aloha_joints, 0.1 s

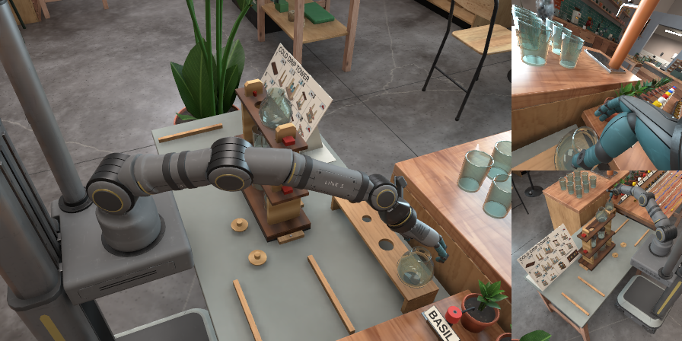R joints 30 66 14 47 -37 30 65, 683 -277 195, 30 17 -94, 49 -87 0, 67, tips 13 -1 105, 17 79 105, 3 79 106. Torso joints 576. Base. Camera 116 -734 1011, 24 70 -67, 94 -35 -3
[0.523, 1.151, 0.246, 0.829, -0.645, 0.517, 1.127, 0.83, 0.013, -0.001, 0.105, 0.017, 0.079, 0.105, 0.003, 0.079, 0.106, 0.576, 0.000, 0.000, 0.000]

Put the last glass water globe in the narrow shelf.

[0.517, 1.164, 0.234, 0.834, -0.650, 0.498, 1.141, 0.83, 0.013, -0.001, 0.105, 0.017, 0.079, 0.105, 0.003, 0.079, 0.106, 0.576, 0.000, 0.000, 0.000]
